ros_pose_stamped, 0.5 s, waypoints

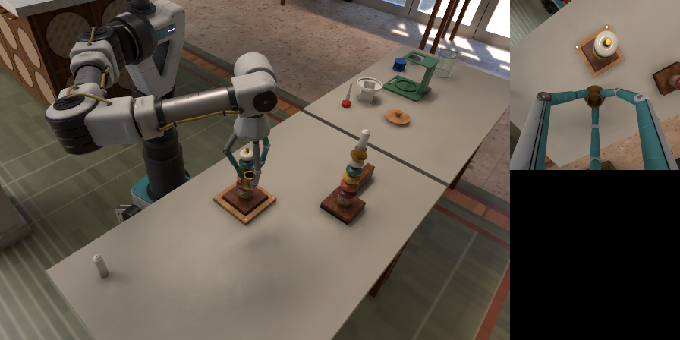R 558 -208 208, 0 0 -100, 95 33 0, 26, tips 0 -19 198, 16 9 199, -18 11 199. Base. Camera 912 -789 864, -37 63 -68, 84 54 5
pose: {position: {x: 0.5580, y: -0.2079, z: 0.2084}, orientation: {x: 0.581, y: 0.814, z: 0.001, w: 0.002}}
gripper: {position: 0.0258}
thumb: {thumb_x: 0.0000, thumb_y: -0.0188, thumb_z: 0.1983}
index: {index_x: 0.0155, index_y: 0.0092, index_z: 0.1986}
middle: {middle_x: -0.0179, middle_y: 0.0110, middle_z: 0.1990}
base: {forward: 0.0000, left: 0.0000, turn_left: 0.000}

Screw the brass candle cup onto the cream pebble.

pose: {position: {x: 0.5014, y: -0.1322, z: 0.2693}, orientation: {x: 0.419, y: 0.908, z: 0.001, w: -0.001}}
gripper: {position: 0.0112}
thumb: {thumb_x: 0.0000, thumb_y: -0.0043, thumb_z: 0.1936}
index: {index_x: -0.0042, index_y: -0.0018, index_z: 0.1907}
middle: {middle_x: 0.0019, middle_y: -0.0015, middle_z: 0.1911}
